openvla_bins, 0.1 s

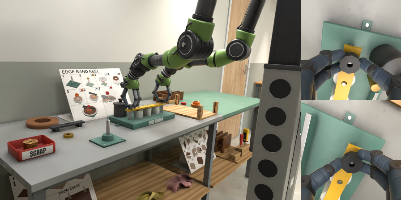R 68 0 1438, -6 98 19, 97 9 -20, 20, tips 0 -19 144, 12 18 145, -12 18 145. L -103 28 1245, -5 98 19, -82 -15 55, 20, tips 0 19 144, 12 -17 145, -12 -18 145. Base. Camera 380, 5 -98 -19

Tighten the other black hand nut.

128 128 128 128 127 128 11 128 120 132 128 135 132 128 135 131 128 128 128 128 126 127 11 128 135 131 128 122 130 128 122 131 128 128 128
